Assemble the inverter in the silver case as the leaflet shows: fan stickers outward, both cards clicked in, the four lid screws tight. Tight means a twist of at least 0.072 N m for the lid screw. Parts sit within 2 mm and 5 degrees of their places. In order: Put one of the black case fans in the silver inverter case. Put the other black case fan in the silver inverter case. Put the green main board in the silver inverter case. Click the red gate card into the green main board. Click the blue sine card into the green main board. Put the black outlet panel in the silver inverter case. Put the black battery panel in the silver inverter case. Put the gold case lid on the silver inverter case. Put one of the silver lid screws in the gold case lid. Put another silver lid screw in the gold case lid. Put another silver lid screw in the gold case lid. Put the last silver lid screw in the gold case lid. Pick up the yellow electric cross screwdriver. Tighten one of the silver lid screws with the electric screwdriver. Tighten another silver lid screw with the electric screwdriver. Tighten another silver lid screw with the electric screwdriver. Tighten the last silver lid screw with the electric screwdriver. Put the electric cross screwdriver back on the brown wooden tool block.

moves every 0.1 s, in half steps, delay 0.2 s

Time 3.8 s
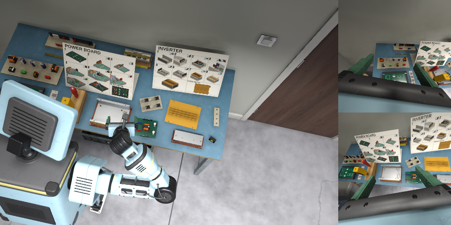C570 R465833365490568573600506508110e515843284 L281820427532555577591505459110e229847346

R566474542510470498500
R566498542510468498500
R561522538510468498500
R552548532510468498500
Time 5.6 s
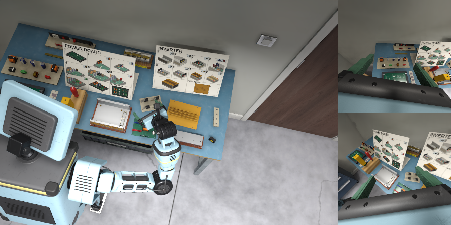C570 R489842381455557569584500554110e511871294 L282822428533556576591504458110e229848346

L517540515493506497500e506524513
L523548516492508499500e509522517
L530552519490508500500e510524521
L536556520491510497500e512524520
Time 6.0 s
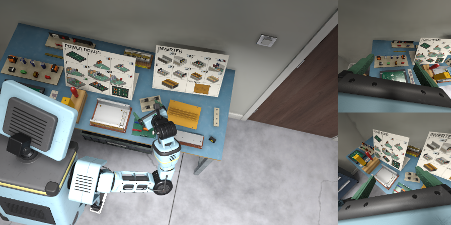C570 R489842381456557569584500554110e511871294 L285831431536559572589501454110e231852349

L544562519489512498500e514528524
L549564516490512500500e517528528
L557564513490514502500
L565568511490516502500
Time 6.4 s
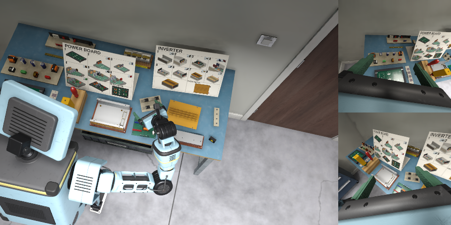C570 R489842381456557569584500554110e511871294 L295845436543565563585496447110e234858355

L572568508490518502500e524524534
L578570503489520504500e526520536
L583566496490522504500e529518538
L584564492492522503500e530516535
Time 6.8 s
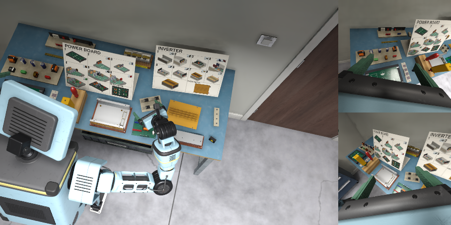C570 R489842381456557569584500554110e511871294 L309859438548570553578493438110e239864363

L583564488493522505500e533514537
L584560482493524507500e533510539
L585560477493524509500e535508541
L581554474495524509500e537504538
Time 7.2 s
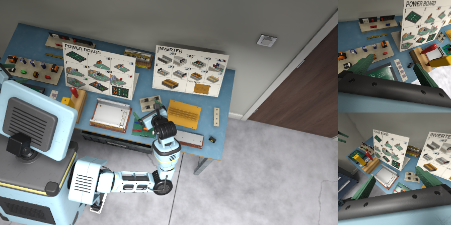C570 R489842381456557569584500554110e511871294 L330875435554576538565492424110e246867371

L574552469496524511500e534500535
L568552468496524511500e534498533
L563548467498522511500e534498531
L555544466500520510500e529496528
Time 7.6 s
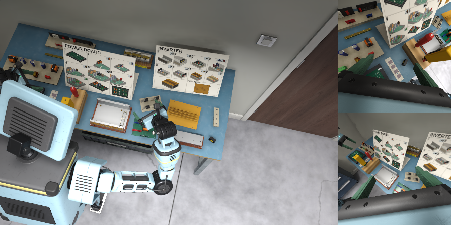C570 R489842381456557569584500554110e511871294 L345885430553581527552494415110e254867379

L547542468500520510500e529494526
L539538469500518510500e526492524
L534532472500516510500e524492520
L528530475499514508500e523492518
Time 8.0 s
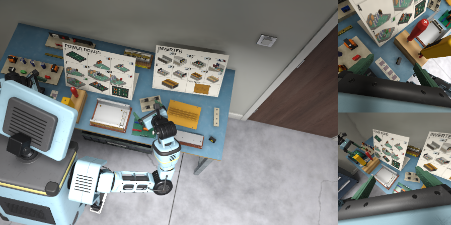C570 R489842381456557569584500554110e511871294 L357895423550585518539497408110e261866385

L523524480501512508500e519492515
L515522483501510508500e514494512
L512516486499508506500e512494510
L507510491498506502500e507496505
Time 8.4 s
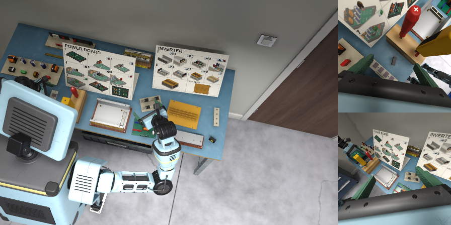C570 R489842381456557569584500554110e511871294 L363902418545588513528500404110e265865388

L503506495500504502500
hold
hold
hold
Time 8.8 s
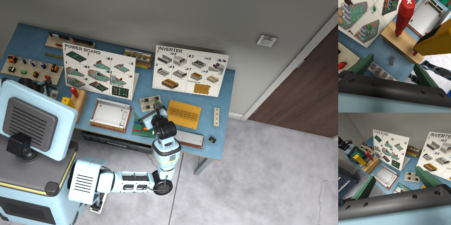C570 R489842381456557569584500554110e511871294 L364903416544589512525500403110e266864389

L500530498500500500460
L500556498500500500460
L500560500500500498460
L500546502500500498460
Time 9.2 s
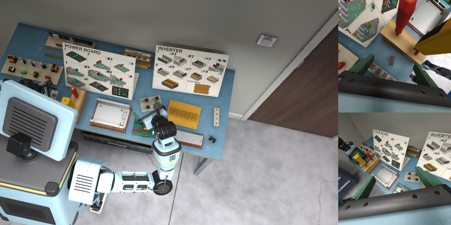C570 R489842381455557569584500554110e511871294 L364911416544589512525500403086e266867388

L500526500500500500460
L502508500500500500472
hold
hold
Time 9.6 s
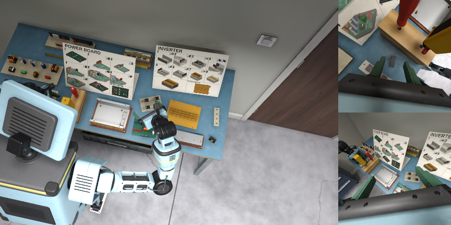C570 R489842381455557569584500554110e511871294 L364916416544589511525500403036e266870387

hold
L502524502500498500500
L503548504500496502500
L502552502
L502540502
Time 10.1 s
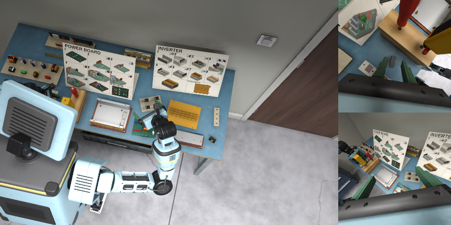C570 R489842380456557569584500554110e511871294 L364920416544589512526500404036e267872387

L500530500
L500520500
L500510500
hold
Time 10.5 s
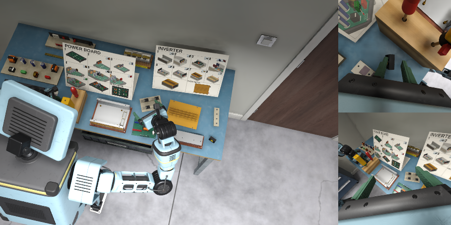C570 R489842381456557569584500554110e511871294 L365928417543589512527500404036e268875386

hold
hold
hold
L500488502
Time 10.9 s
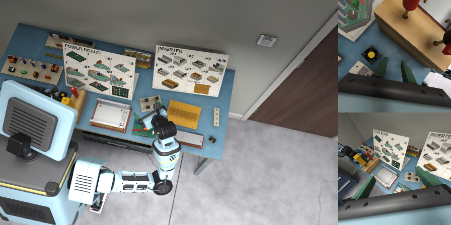C570 R489842381456557569584500554110e511871294 L365928417543589512527500404036e268876386

L500476500e497484507
L500464500
L500456500
L500456500
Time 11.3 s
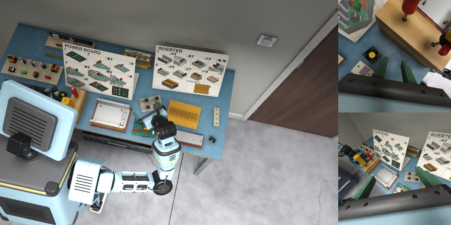C570 R489842381455557569584500554110e511871294 L365925417543589512527500404036e267873387

L498464500
L500478500
hold
hold
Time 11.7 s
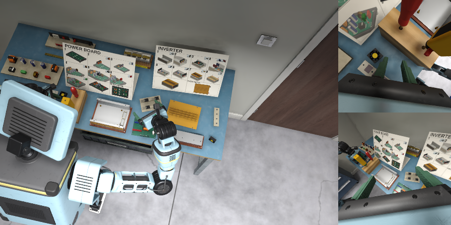C570 R489842381456557569584500554110e511871294 L364916417543589512527500404036e267870388

hold
B500501500
B500506500
B500512500
B499518500
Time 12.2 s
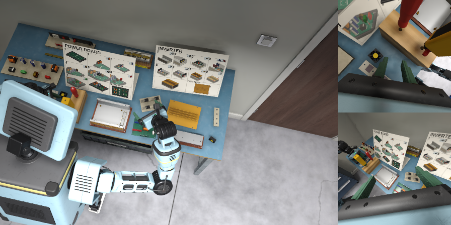C570 R488843381455557569584500554110e510871295 L364916417543589512527500404036e266870388

B499524500
B499529501
B499532501
B499534501
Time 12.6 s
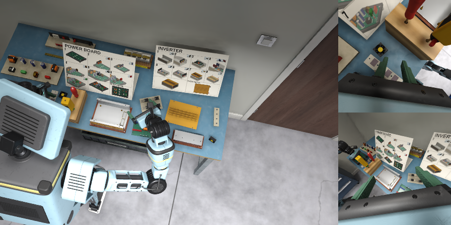C570 R479842382455557569584500554110e500871296 L354916419543589512527500404036e256870390

B500534500
B500534500
B499532500
L500500500 B499529501
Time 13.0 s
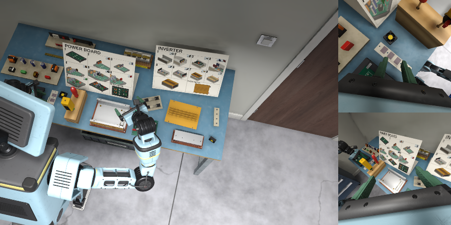C570 R464842386455557569584500554110e486871300 L339916422543589512527500404036e241870392

B499526501
B499521500
B500515500
B500509500
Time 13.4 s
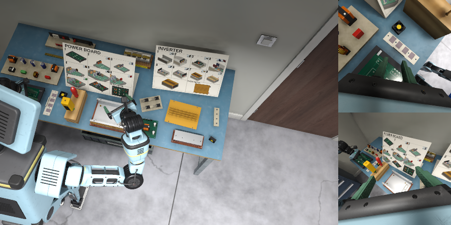C570 R452842388455557569584500555110e474871302 L327916424543589512527500404036e230870394

hold
hold
hold
hold
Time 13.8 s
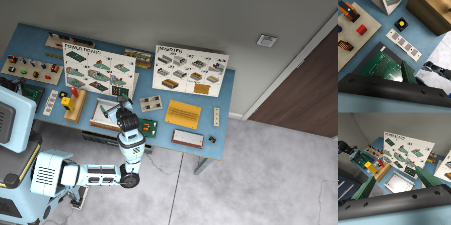C570 R450842388455557569584500555110e472871302 L325916424543589512527500404036e227870395

hold
hold
hold
L528504507501514494520
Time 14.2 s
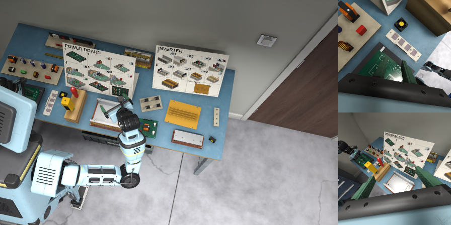C570 R450842388455557569584500555110e472871302 L325916424543589512527500404036e227870395

L555508515502528488500
L568510517502532486500
L568508517502532486500
L567508515502534486500
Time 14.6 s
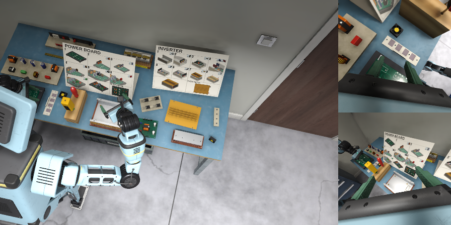C570 R450842388455557569584500555110e472871302 L335917427551586505511499401056e234873397

L567510515500534486500
L566510517499534484500
L563508516499532484500
L559506514498530486500
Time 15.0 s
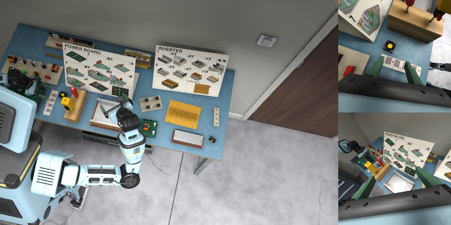C570 R450842388455557569584500555110e472871302 L351920431561579488482499402056e247877401

L551506512498526490500
L530504507501514494500
L511500502
L500500500500500500500
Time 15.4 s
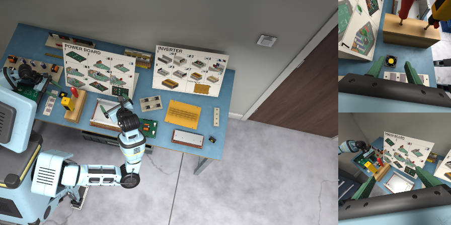C570 R450842388455557569584500555110e472871302 L360921432563575478467500405056e260879403

hold
hold
hold
hold
L499524504500502500500
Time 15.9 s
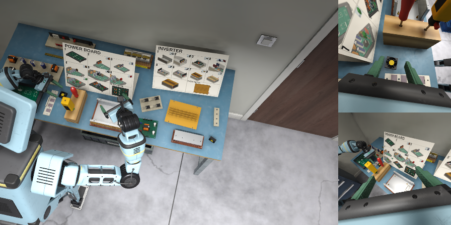C570 R450842388455557569584500555110e472871302 L360921432563575478467500405056e260879403

L501548508
L501552506
L501540504
L500528502
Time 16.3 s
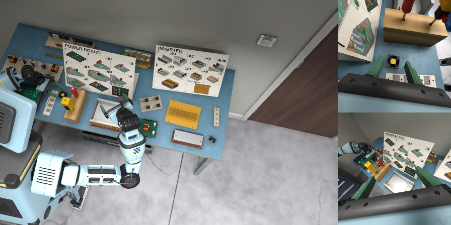C570 R450842388455557569584500555110e472871302 L360929433563574477466499406056e263882401

L500520500
L500510500
hold
hold
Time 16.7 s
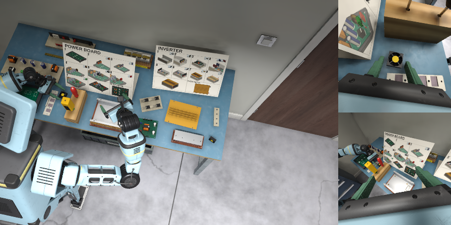C570 R450842388455557569584500555110e472871302 L360933434563574477466500406056e264884401

L500502500500502498494
L500504500500502498460
L500504500500500500460
L498502502502498502460
hold
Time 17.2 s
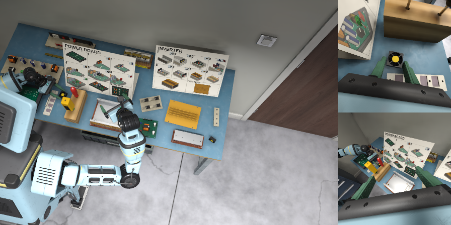C570 R450842388455557569584500555110e472871302 L360934433563574477466500406039e264884400

L498502502500500500500
hold
hold
hold
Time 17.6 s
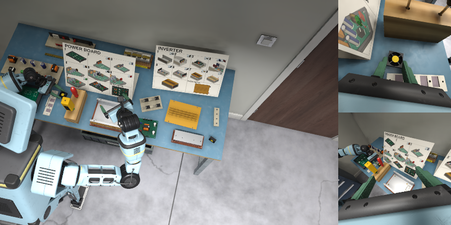C570 R450842388455557569584500555110e472871302 L360934434563574477466500406039e264884400

L500488500
L500472500
L500452500505502503500
L499446496509506507500
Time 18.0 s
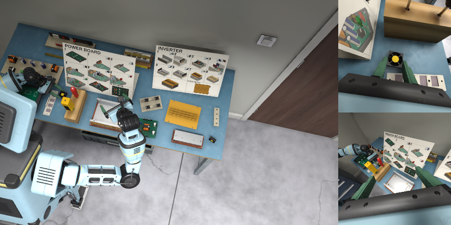C570 R450842388455557569584500555110e472871302 L360930434563575478466501406039e263883401

L499462494516510511500
L497486492521514519500
L496498490526514520500
L497502492526514520500
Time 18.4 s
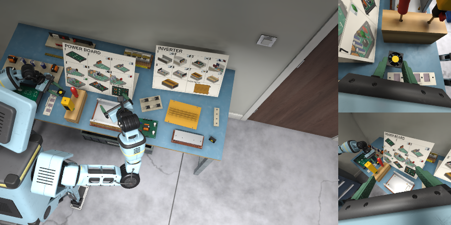C570 R450842388455557569584500555110e472871302 L360923433554582482459508409039e263876404

L495506493526514522500
L497506494528516522500
L497504494526516520500
L497504494525518518500
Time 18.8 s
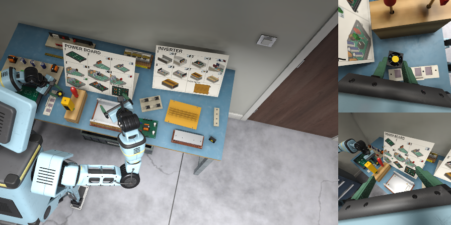C570 R450842388455557569584500555110e472871302 L359924431537593497446519418039e265871406

L497504494525518518500
L497504494525518518500
L499504494525520516500
L499502496527522516500
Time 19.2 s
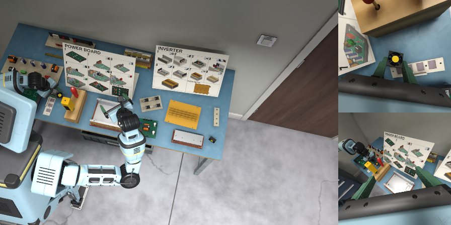C570 R450842388455557569584500555110e472871302 L358925430526596509434525429039e269867408

L499502496527522516500
L499502494525522514500
L499502496524524512500
L501502496524524512500
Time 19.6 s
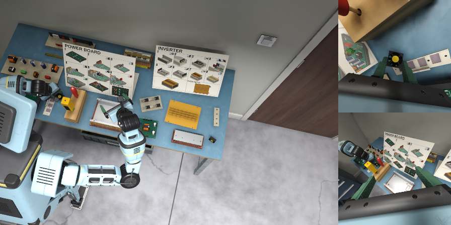C570 R450842388455557569584500555110e472871302 L358925429518595525420529447039e272864408

L501500496522524512500
L501500496522524512500e513482504
L501502496522526512500
L503500495522526510500
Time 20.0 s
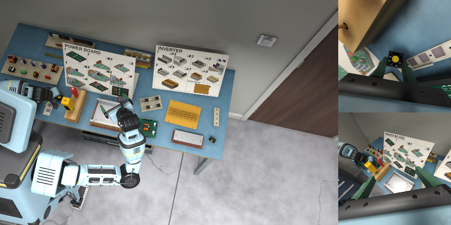C570 R450842388455557569584500555110e472871302 L359925428515591539409528468039e274861409

L503500495522526510500
L503500495522526510500
L503500495522526512500
L503500495522526512500
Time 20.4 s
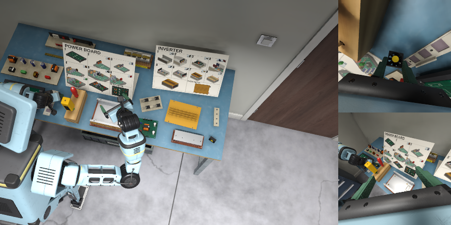C570 R450842388455557569584500555110e472871302 L359925427517585551403524492039e276859409

L504500497522528510500
L503500495522528510500
L503500495522526510500
L505498493522526510500
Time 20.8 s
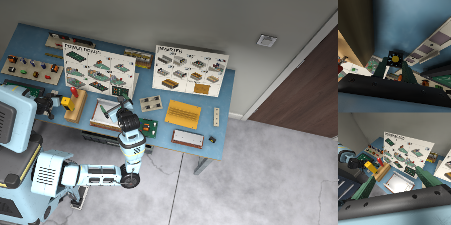C570 R450842388455557569584500555110e472871302 L360925426521577561402514516039e278856410

L505498495522526512500
L505500495522524510500
L504500497513516506500
hold
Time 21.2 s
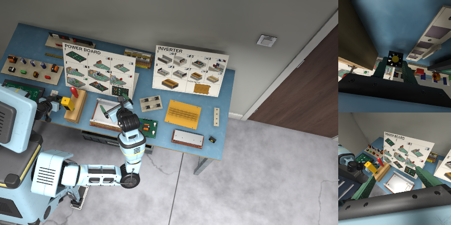C570 R450842388455557569584500555110e472871302 L361925425527568568407501536039e280855410

hold
hold
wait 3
L500508500
L500516500
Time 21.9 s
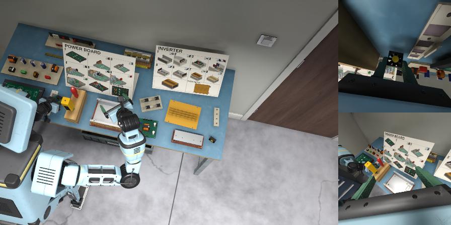C570 R450842388455557569584500555110e472871302 L362925425528567569408500538039e280854410

L500518498
L500514498
L500510500
L500510502
